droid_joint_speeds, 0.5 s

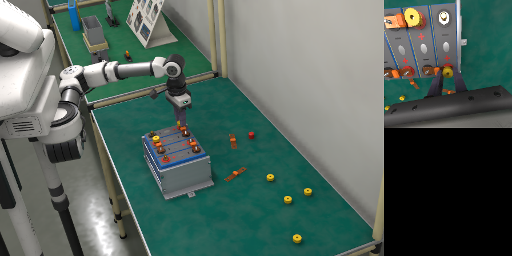R joints -98 91 82 112 86 97 139, 576 311 155, 0 0 -100, -47 89 0, 24. Torso joints 640. Base. Camera 643 -1204 1160, -2 82 -57, 100 -4 -8

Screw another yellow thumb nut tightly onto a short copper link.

[0.00, 0.00, 0.00, 0.00, 0.00, 0.00, 0.04, 0.65, 0.000, 0.000, 0.000, 0.000]
